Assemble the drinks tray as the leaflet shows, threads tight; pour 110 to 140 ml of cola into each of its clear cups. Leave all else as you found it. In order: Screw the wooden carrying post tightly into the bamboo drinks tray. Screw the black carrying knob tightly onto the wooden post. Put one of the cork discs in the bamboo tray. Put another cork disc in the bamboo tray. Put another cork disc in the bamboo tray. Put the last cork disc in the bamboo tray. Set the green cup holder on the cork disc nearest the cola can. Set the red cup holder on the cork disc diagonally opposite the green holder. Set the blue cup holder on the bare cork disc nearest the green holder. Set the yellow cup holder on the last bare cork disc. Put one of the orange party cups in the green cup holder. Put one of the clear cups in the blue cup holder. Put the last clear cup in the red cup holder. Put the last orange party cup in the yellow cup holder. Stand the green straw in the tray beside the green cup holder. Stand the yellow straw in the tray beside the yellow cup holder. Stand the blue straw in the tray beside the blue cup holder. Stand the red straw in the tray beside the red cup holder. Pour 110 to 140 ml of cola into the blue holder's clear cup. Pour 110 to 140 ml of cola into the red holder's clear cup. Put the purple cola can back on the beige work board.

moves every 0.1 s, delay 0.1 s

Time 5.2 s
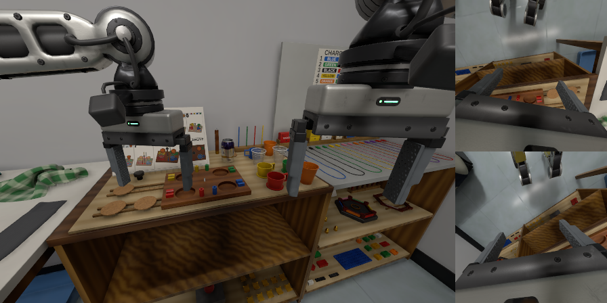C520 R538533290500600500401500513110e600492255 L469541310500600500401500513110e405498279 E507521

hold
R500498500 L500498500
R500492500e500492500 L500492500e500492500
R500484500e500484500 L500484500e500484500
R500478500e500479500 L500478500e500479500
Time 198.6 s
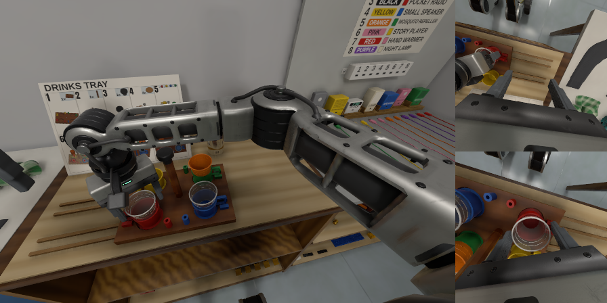C540 R449591300500600499424499435078e521533307 L411553284500600500402500478074e374518226 E487541

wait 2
R500493500
R500484500
R500471500
R500460500
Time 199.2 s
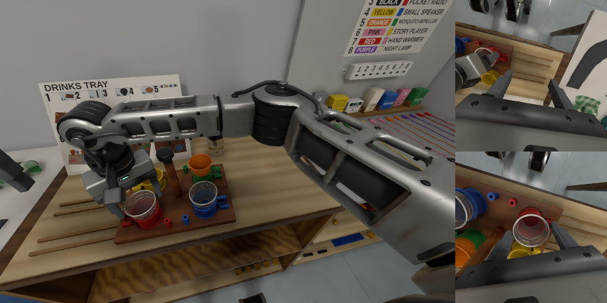C540 R449586300500600499424499435078e521532307 L411553284500600500402500478074e374518226 E487541

R500452500
R500449500
R500451500
R500456500
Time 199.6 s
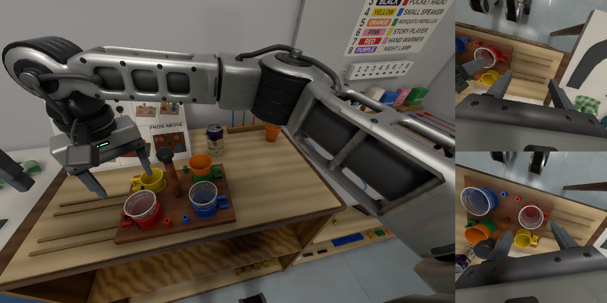C540 R449565300499600499424499435078e521521306 L411553284500600500402500478074e374518226 E487541

R500468499e497475493
R500480499e500479494
R500491500e500489497
hold
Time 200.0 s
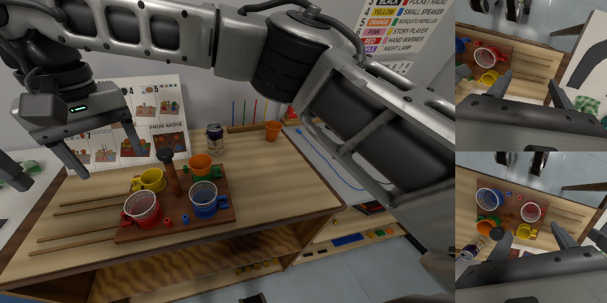C540 R449552299500600499424499435078e520511303 L411552284500600500402500478074e374518226 E487541

hold
hold
B500500504
B500500514
B500500528
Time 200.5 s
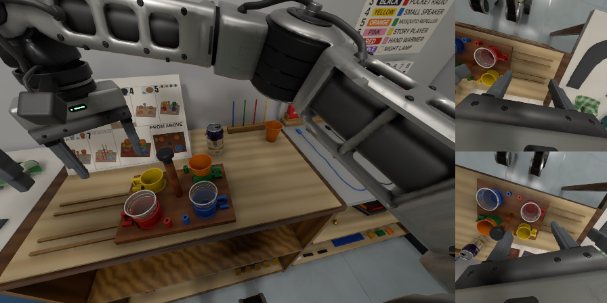C540 R449553299500600499424499435078e520511303 L411553284500600500402500478074e374518226 E487541

R499500500 L499500499 B500500542
B500500553
R499500499 B500500562
B500500569
